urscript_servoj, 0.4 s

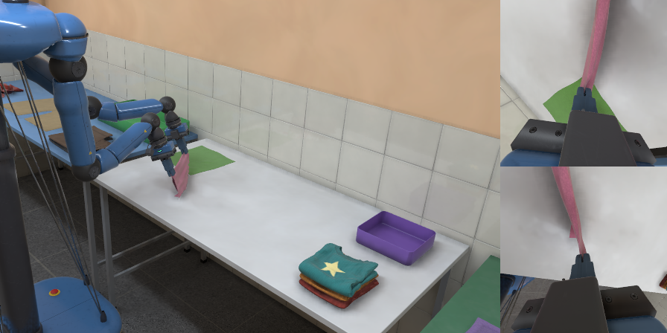R joints -7 -1 116 -18 -103 -37, 461 -238 118, 22 -28 -93, 58 -73 36, 2. L joints -25 39 57 9 -77 -118, 649 -90 117, 21 -27 -94, -58 74 -35, 2. Torso joints 708. Base. Camera -638 -1684 953, 67 62 -40, 69 -72 5
servoj([-0.1215, -0.0190, 2.0167, -0.3184, -1.7908, -0.6530]) # right
rq_move(250) # right
servoj([-0.4388, 0.6793, 0.9866, 0.1620, -1.3515, -2.0521]) # left
rq_move(249) # left
set_torso([0.708])
set_base([0.000, 0.000, 0.0000])

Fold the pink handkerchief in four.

servoj([-0.3050, -0.1269, 1.9933, -0.4542, -1.6679, -0.4475]) # right
rq_move(255) # right
servoj([-0.3797, 0.4774, 1.2029, 0.2493, -1.2721, -2.1336]) # left
rq_move(255) # left
set_base([0.000, 0.000, -0.0002])
